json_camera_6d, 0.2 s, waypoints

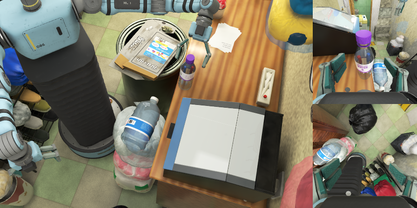R -397 207 970, -1 43 90, -88 43 -21, 120. L 135 -171 1137, -32 94 6, -93 -33 15, 100. Camera 1100, 1 -43 -90
{"right": {"position": [-0.397, 0.207, 0.970], "rotation": [0.481, 0.796, -0.368, -0.877, 0.431, -0.214], "gripper": 0.120}, "left": {"position": [0.135, -0.171, 1.137], "rotation": [-0.161, 0.012, -0.987, -0.933, -0.329, 0.148], "gripper": 0.100}}

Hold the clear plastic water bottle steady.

{"right": {"position": [-0.396, 0.207, 0.970], "rotation": [0.481, 0.796, -0.368, -0.877, 0.431, -0.215], "gripper": 0.120}, "left": {"position": [0.135, -0.171, 1.137], "rotation": [-0.160, 0.016, -0.987, -0.933, -0.327, 0.146], "gripper": 0.100}}
